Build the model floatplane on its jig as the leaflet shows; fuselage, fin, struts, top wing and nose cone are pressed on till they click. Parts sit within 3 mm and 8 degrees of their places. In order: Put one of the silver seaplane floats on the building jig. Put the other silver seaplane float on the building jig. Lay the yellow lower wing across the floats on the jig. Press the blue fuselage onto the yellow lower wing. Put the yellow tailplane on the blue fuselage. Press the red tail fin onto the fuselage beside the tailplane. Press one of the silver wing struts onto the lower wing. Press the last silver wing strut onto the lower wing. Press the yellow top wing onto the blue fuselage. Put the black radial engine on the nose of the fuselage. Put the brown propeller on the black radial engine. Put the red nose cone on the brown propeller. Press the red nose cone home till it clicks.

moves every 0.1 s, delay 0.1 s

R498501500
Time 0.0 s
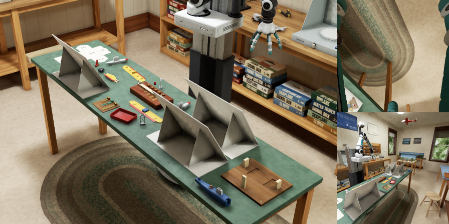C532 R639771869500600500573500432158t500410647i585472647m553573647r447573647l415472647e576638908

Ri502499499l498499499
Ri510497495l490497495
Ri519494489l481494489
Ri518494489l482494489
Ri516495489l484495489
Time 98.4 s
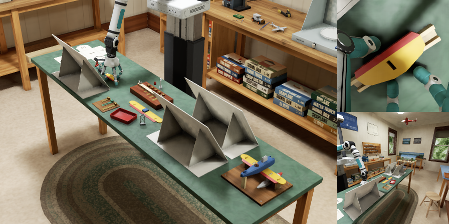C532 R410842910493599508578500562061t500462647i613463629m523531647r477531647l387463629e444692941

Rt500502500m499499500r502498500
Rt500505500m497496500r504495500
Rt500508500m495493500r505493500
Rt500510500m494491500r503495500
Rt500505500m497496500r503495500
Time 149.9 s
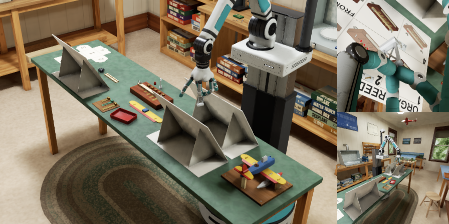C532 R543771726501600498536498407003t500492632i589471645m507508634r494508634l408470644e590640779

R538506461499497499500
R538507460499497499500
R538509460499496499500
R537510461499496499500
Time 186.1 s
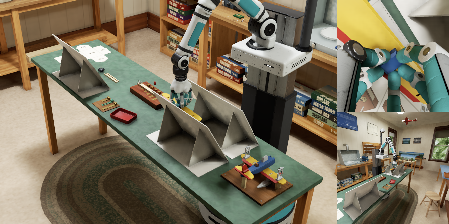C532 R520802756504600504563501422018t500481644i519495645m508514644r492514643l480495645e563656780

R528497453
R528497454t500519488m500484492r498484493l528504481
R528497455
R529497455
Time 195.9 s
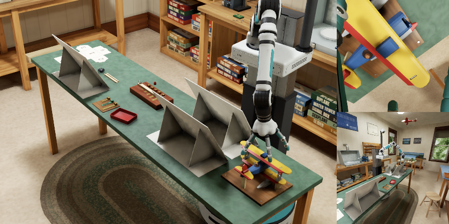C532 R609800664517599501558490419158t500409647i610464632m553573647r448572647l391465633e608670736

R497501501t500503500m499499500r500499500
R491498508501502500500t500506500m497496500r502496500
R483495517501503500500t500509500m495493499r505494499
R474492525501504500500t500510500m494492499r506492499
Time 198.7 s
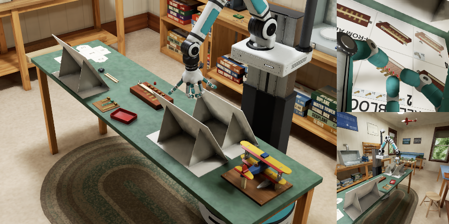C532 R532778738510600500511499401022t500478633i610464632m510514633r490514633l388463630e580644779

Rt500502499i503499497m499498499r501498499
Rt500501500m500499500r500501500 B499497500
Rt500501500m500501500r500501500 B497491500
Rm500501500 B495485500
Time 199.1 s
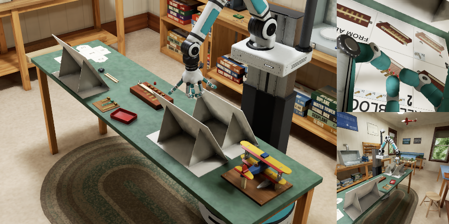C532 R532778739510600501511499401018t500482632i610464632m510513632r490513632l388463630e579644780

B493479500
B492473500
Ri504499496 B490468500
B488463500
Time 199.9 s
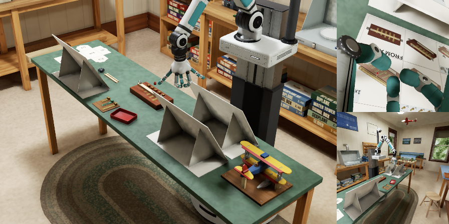C532 R518778766510600500511499401019t500483633i611464631m510514632r490514632l388463630e566644804

B482444501
B481442501
B480440500
B480439500
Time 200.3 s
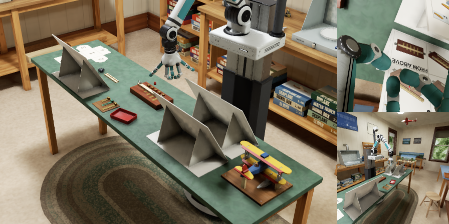C532 R506778788510600500511499401019t500483633i611464631m510514632r490514632l388463630e554644826

B481439500
B481439500
B481440500
B481442500
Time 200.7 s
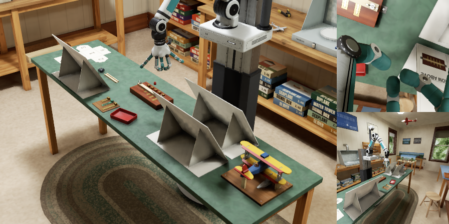C532 R492778813510600500511499401019t500483633i611464631m510514632r490514632l388463630e541644851

B482445500
B483448500
B484451500
B485454500
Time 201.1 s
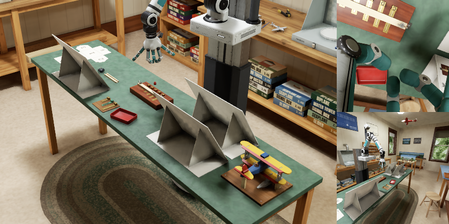C532 R480778835510600500511499401019t500483633i611464631m510514632r490514632l388463630e529644873

B486459500
B488464500
B490469500
B492474500
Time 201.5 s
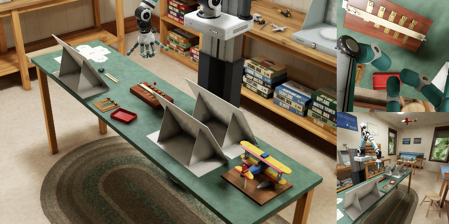C532 R472778851510600500511499401019t500483633i611464631m510514632r490514632l388463630e520644890

B494480500
B496487500
B498493500
hold
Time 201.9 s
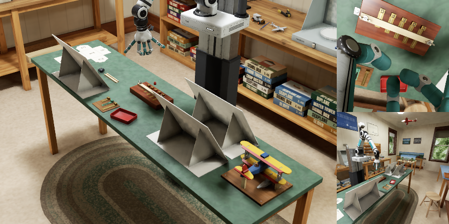C532 R468778858510600500511499401019t500483633i611464631m510514632r490514632l388463630e515644899

hold
hold
hold
hold
R489507509500502500500
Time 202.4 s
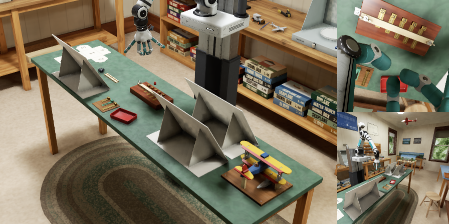C532 R468778858510600500511499401019t500483633i611464631m510514632r490514632l388463630e515644899

R478513519500505501500
R470518527501507501500
R465520531501508501500
R462522533501509501500
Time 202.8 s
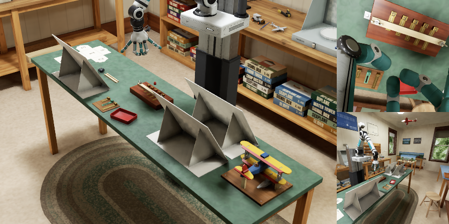C532 R460783865509600500505500400019t500483633i611464631m510514632r490514632l388463630e510647901

R462523535501509502500
R462523535501509502500
R462522535501510502500
R462522535501511502500
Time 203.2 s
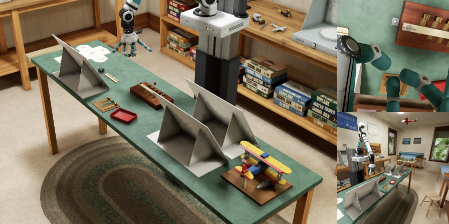C532 R444792881507600500491501400019t500483633i611464631m510514632r490514632l388463630e498654905

R462523535501511502500
R462523535501510502500
R462522535501510502500
R462522536501511502500
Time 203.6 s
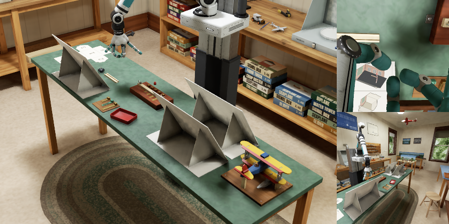C532 R428801896505600500476501403019t500483633i611464631m510514632r490514632l388463630e486663912

R462522536501510502500
R463522536501509503500
R464522536501509503500
R464523536500509502500
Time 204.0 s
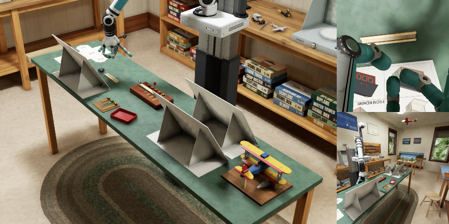C532 R411810912503600500461501408019t500483633i611464631m510514632r490514632l388463630e477675920

R465523535500507501500
R468521532501506501500
R473519528501505502500
R478516522500504502500
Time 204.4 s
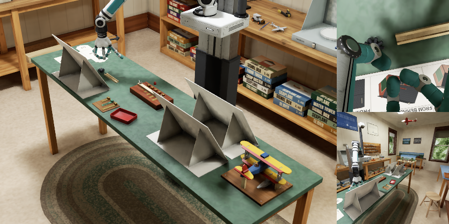C532 R397819928502600500451501413019t500483633i611464631m510514632r490514632l388463630e470690928

R483514516500503501500
R490515507
R497516499
R499510497
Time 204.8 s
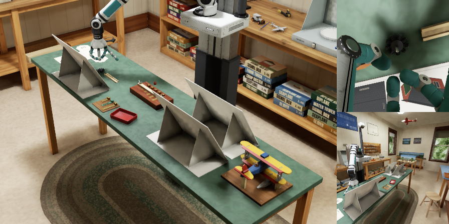C532 R390825936501600500447500415019t500483633i611464631m510514632r490514632l388463630e467701932

hold
R499501499
hold
hold
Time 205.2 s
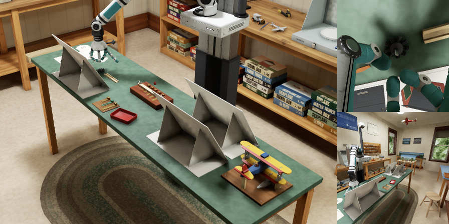C532 R390828935500600500447500415019t500483633i611464631m510514632r490514632l388463630e467702932

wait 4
R500510497
R500518495
R500522495
R499521495
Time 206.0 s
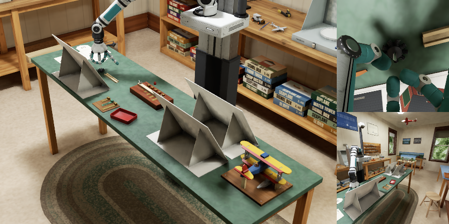C532 R390832934500600500447500415019t500483633i611464631m510514632r490514632l388463630e466705931

R500520496
R500518498
R500514499
R499509499
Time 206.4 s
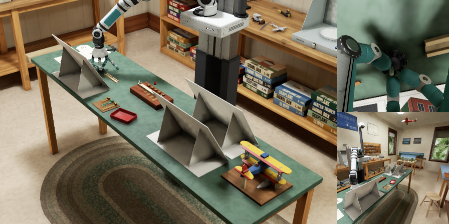C532 R390840933500600500447500415019t500483633i611464631m510514632r490514632l388463630e465712931

R499505499
hold
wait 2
Rt500503500i502499498m498497500r502497500
Rt500505500m497496500r503496500
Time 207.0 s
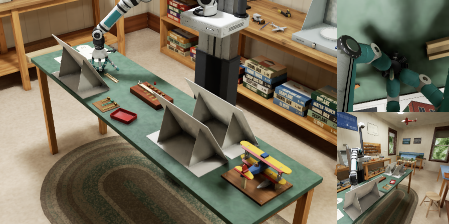C532 R390841933500600500447500415018t500483633i611464631m510514632r490514632l388463630e465713931

Rt500505500r503496500
R499502499t500505500m497496500r503496500
Rt500505500m497496500r503496500
Rt500505500m497496500r503495500
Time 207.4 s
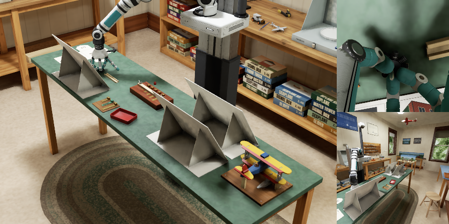C532 R390841933500600500447500415007t500489633i611464631m507509633r493510633l388463630e465713931

Rt500501500m499500500r504495500
Rt500501499m498500499r502498499
Rt500504497i501500499m497498497r503498497
Rt500507494i498501502m495495495r504496494l503501503
